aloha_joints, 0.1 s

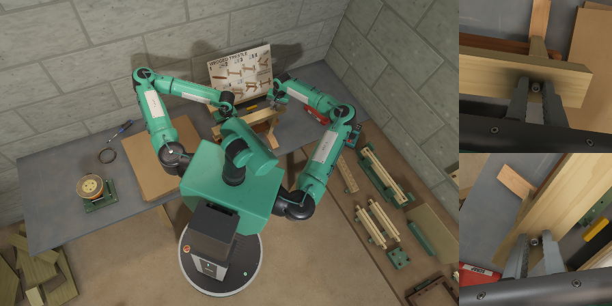R joints 103 12 -117 76 109 -70 54, 664 -25 272, 0 0 -100, -7 100 0, 18. L joints 95 48 -102 127 -92 81 -56, 447 179 272, -1 0 -100, -71 70 0, 18. Torso joints 720. Base. Camera -337 -91 1527, 45 13 -88, 37 -93 5
[1.660, 0.834, -1.785, 2.213, -1.609, 1.414, -0.973, 0.16, 1.805, 0.201, -2.048, 1.328, 1.910, -1.224, 0.943, 0.16, 0.720, 0.000, 0.000, 0.000]

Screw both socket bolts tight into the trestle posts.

[1.648, 0.839, -1.771, 2.214, -1.614, 1.420, -0.452, 0.16, 1.781, 0.212, -2.008, 1.327, 1.874, -1.250, 0.428, 0.16, 0.719, 0.000, 0.000, 0.000]
